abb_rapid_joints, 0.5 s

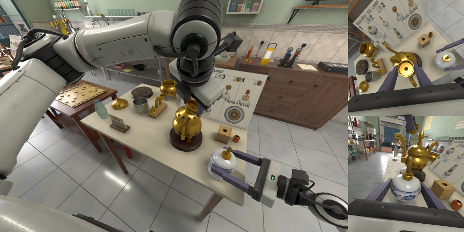R joints 10 58 -35 120 -72 27 -60, 426 -76 73, 39 88 -27, 92 -40 0, 96. L joints 105 24 -79 111 -102 101 50, 479 61 257, 52 2 -86, -49 -81 -31, 53. Torso joints 292. Base. Camera 151 25 490, 72 23 -65, 30 -95 0
T_ROB_R: MoveAbsJ [10.3,57.8,-35.3,119.6,-71.6,26.7,-60.3], vmax, fine, tool0;
T_ROB_R: g_MoveTo 95.6;
T_ROB_L: MoveAbsJ [105.3,24.0,-78.9,111.5,-102.0,100.5,49.6], vmax, fine, tool0;
T_ROB_L: g_MoveTo 53.1;
Set_torso [292.3];
Set_base [0.0,0.0,0.0];

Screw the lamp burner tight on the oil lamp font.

T_ROB_R: MoveAbsJ [10.3,57.8,-35.3,119.6,-71.5,26.9,-60.4], vmax, fine, tool0;
T_ROB_R: g_MoveTo 82.2;
T_ROB_L: MoveAbsJ [97.9,19.1,-75.3,112.9,-102.3,87.9,46.2], vmax, fine, tool0;
T_ROB_L: g_MoveTo 42.3;
